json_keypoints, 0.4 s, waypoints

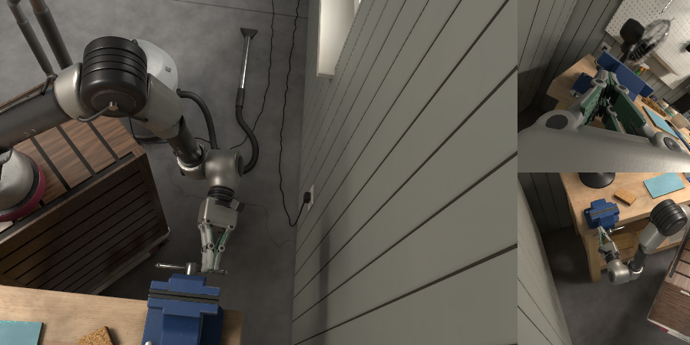R 751 186 962, 70 -72 1, -68 -65 34, 0. Camera 940 49 1932, -27 34 -90, 64 76 9
{"arm": {"points": [667.5, 271.5, 960.6, 758.0, 192.1, 958.6, 744.4, 179.0, 965.3]}}

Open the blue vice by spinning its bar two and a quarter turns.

{"arm": {"points": [675.7, 278.3, 921.6, 766.6, 199.4, 918.7, 753.0, 186.0, 925.5]}}
